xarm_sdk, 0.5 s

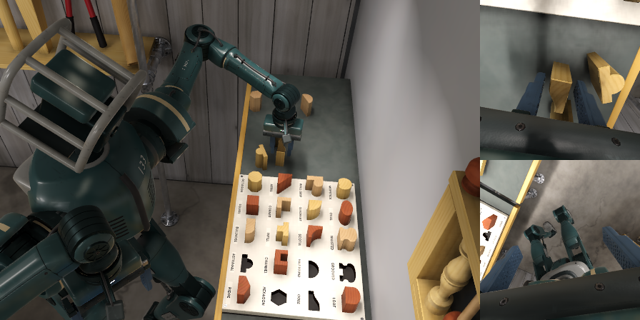R 290 -218 367, 0 0 -100, -35 -94 0, 110. L 253 508 62, 0 0 -100, -95 -31 0, 40. Base. Camera 649 -426 1124, -34 58 -74, 86 51 1
right.set_servo_cartesian([290.2, -218.4, 367.3, 179.9, 0.0, -20.2])
right.set_gripper_position(850)
left.set_servo_cartesian([252.9, 507.8, 61.9, -179.9, -0.1, -71.8])
left.set_gripper_position(311)
base.move(0.0, 0.0, 0.0)

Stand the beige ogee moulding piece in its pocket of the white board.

right.set_servo_cartesian([290.3, -218.4, 367.2, 179.9, 0.0, -20.2])
left.set_servo_cartesian([252.9, 508.1, 50.0, -179.7, 0.0, -71.7])
base.move(-0.1, 0.2, 0.0)
